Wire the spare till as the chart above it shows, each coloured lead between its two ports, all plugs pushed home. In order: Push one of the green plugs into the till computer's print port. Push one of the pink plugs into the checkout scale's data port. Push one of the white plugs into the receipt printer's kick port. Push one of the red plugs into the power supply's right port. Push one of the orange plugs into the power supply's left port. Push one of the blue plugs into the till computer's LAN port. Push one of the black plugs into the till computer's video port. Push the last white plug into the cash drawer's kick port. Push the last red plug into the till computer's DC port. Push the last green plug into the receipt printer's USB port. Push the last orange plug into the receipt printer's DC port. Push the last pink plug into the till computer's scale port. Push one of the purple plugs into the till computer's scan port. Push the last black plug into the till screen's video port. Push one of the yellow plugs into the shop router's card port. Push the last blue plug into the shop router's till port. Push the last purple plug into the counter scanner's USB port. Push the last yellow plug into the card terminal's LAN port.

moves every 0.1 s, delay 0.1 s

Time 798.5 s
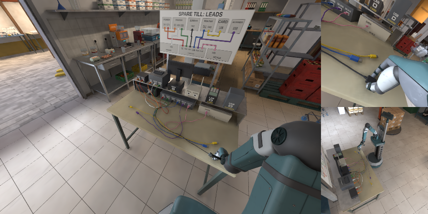C542 R595687328485598514566500575008t516530625i515563626m506543574e576552276 E532542

Rt500509497i501490496m500500497
Rt501513496i502488496
R500500501499499500500m500500497
R500500502497494497500m500500497
R500500504495489493500m500500497
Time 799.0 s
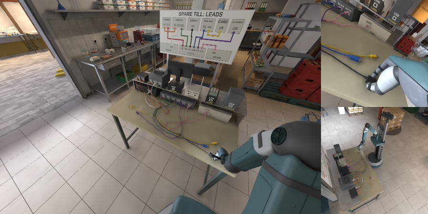C542 R595688328486598512565500576007t516530624i516561625m506543571e576552276 E532542

R500499505494486492500m500500497
R500499505494485491500
R499500505495485491500m500500497
R499500504496485491500
R499500504496485491500
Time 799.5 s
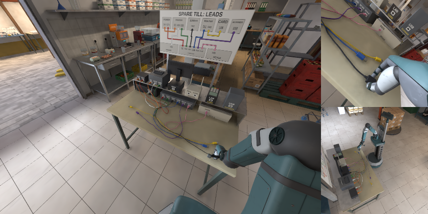C542 R595687330500600500543500590007t516530624i516561625m506544567e575551277 E532542

R499501504497485491500m500500497
R499501504497485490500
R499501504498485490500
R499501503498486490500m500501499
R500501503498486490500
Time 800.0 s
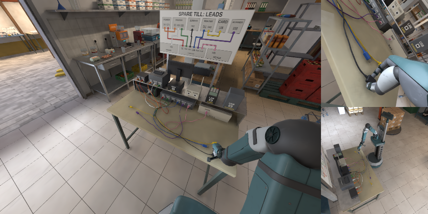C542 R596687332518598497517500599007t516530624i516561625m506544563e573552278 E532542

R500501503499486489500
R500501503500486489500
R499501503501486488500
R499502503501487488500
R500502503502487488500
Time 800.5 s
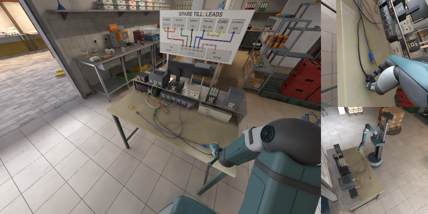C542 R596687334539592504491500600007t516530624i516561625m506545563e573553280 E532542

R500502503502488487500
R500502503503488487500
R500503503504489487500
R500503503504489486500
R500503503505490486500
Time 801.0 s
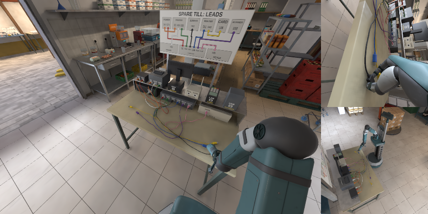C542 R597688336557580519469500595007t515530624i516561625m506545563e573556284 E532542

R501503503506491486500
R501503503506491485500
R501503503507492485500
R501503503507493486500
R501502502505496491500
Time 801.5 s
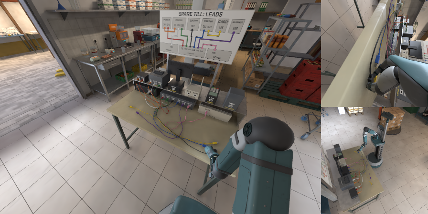C542 R597688338571560537454500589007t515530624i516561625m506545563e574564291 E532542

Rt502511497
R500500500
hold
Rt502514496i501486495
Rt503523492i503478491m500500501
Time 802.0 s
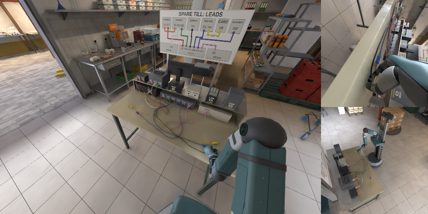C542 R597688339573555540452500588007t516530624i516561625m506545563e575568294 E532542

Rt503526490i504475489
Rt504526490
Rm500501499
hold
Ri501474488
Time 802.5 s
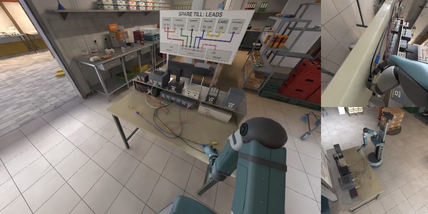C542 R598688339574554541452499588006t516532624i520561625m506545563e575567294 E532542

Rm499497503
Ri500480492m499498503
Ri503480492m499498503
Rm500498503
Ri504479492m500497503
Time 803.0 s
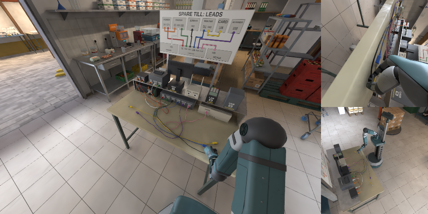C542 R597688339573555540452500588005t516532624i516561625m506543565e575568294 E532542

Rt503525491m500497503
Rt502525491i502479492m500497503
hold
hold
hold
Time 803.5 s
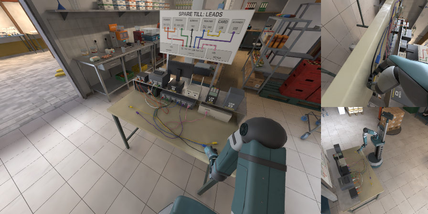C542 R598688339573555540452500588003t515533624i517562626m506538570e575568294 E532542

hold
R500495500
R500488500
R500480500
R500475500
R496468502500499500500
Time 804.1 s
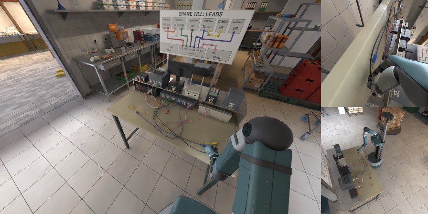C542 R597684339573555540452500588002t515533624i517563626m506538570e574563290 E532542

R491461505501498501500
R485459509501497503500
R479460514501496504500
R473462516501495504500
R469464515501494504500
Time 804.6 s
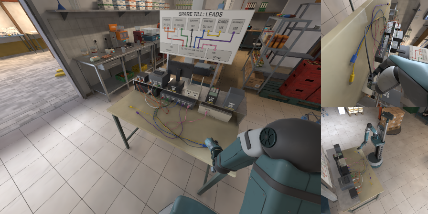C542 R591664343570557544449497586002t515533624i517563626m506538570e565547274 E532542

R467466513501494505500
R467468512501494505500
R470471511501495505500
R474475511501496504500
R480480509501497503500
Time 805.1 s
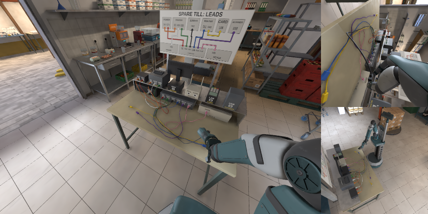C542 R575647350560561551441491580002t515533624i517563626m506538570e556538257 E532542

R484486507500497502500
R490492504
hold
hold
hold
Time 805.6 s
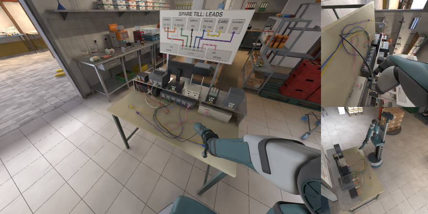C542 R568640353556563554438489578002t515533624i517563626m506538570e554536251 E532542

hold
B502500498
B512500487
B527499472
R503502503 B537499461
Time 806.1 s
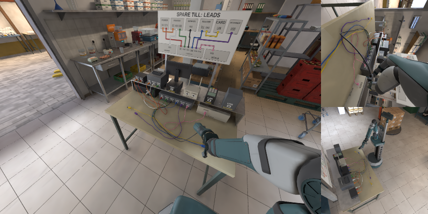C542 R569640353557562554438489578002t515533624i517563626m506538570e554536251 E532542

B536499463
B524499475
B513500490
B516500500
R499499499 B529500502
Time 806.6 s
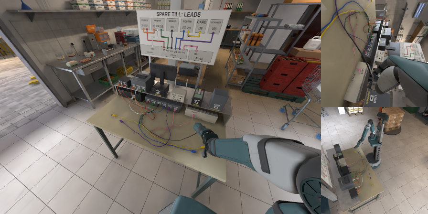C542 R568640353556563554438489578002t515533624i517563626m506538570e554536252 E532542

B542500500
R502502503 B547500500
B542500500
B529500500
hold
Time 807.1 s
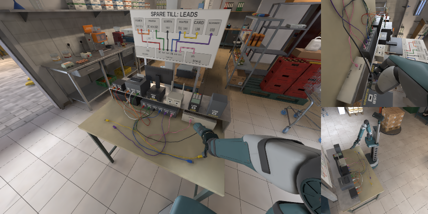C542 R568641353556563554438489578002t515533624i517563626m506538570e553536249 E532542

hold
hold
hold
hold
hold
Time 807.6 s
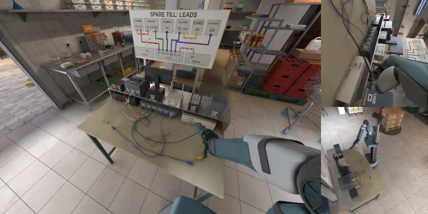C542 R568640353556563554438489578002t515533624i517563626m506538570e554536251 E532542

hold
hold
R489500505500497500500
R476500509500495501500
R464500514500492501500
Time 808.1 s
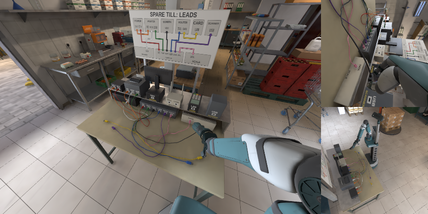C542 R565640354555563555436489576002t515533624i517563626m506538570e554537252 E532542

R458500517500491501500
R454500518500490501500
R451499518500490501500
R450500518500490500500
R450500519501490500500
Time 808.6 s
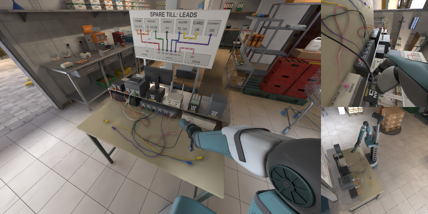C542 R543640364544563563425488565002t515533624i517563626m506538570e550538258 E532542

R450500519501490500500
R451500520500491500500
R452500522500492500500
R452500523500492500500
R453500525500493500500
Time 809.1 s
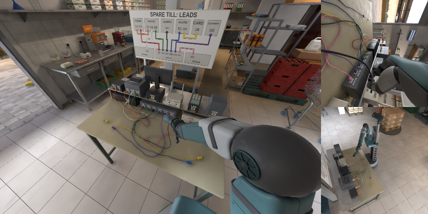C542 R518640376534563570415489552002t515533624i517563626m506538570e543543267 E532542

R454499526501494501500
R455499527501494501500
R456500528500494500500
R456500529500495500500
R457500530501495500500
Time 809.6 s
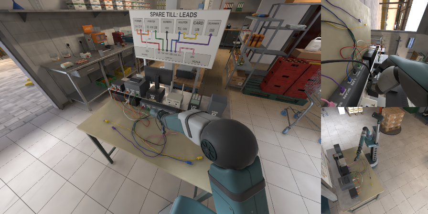C542 R495640391527563573410489542002t515533624i517563626m506538570e534551277 E532542

R458500531501496500500
R460500532501496500500
R464501535501497500500
R471503537501498499500
R484504536
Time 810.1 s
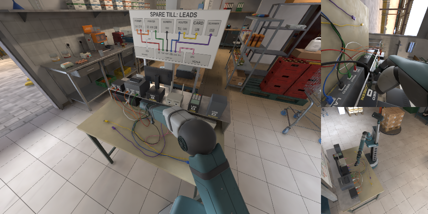C542 R475641409522562575407489536002t515533624i517563626m506538570e525564289 E532542

R496504531500501499500
R503503524
R504503519501501500500
R504502515501501500500
R504502511
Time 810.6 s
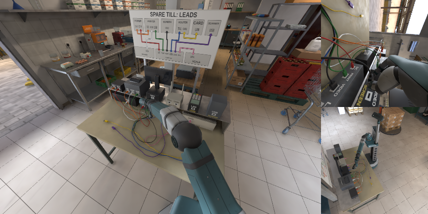C542 R474643423524562575408491538002t515533624i517563626m506538570e522579298 E532542

hold
R501500501
hold
hold
hold
